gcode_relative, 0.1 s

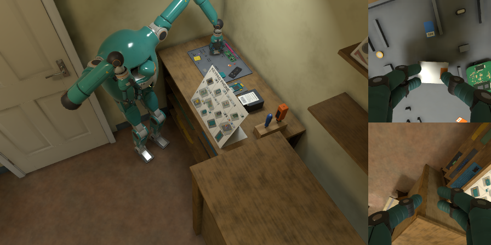R 391 -256 1236, 26 2 -97, -23 97 -4, 22, tips 0 -20 145, 12 19 146, -12 19 147. L 194 644 865, -2 1 -100, 66 75 0, 29, tips 0 26 146, 12 -21 147, -12 -20 147. Base. Camera 1195 -707 2275, -42 40 -82, 73 69 -3

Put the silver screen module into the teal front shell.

T1 G91 G1 X0.0 Y0.0 Z0.0 A0.0 B0.0 C0.0 S22.2
T2 G91 G1 X1.9 Y-1.0 Z4.6 A0.0 B0.0 C0.0 S14.4
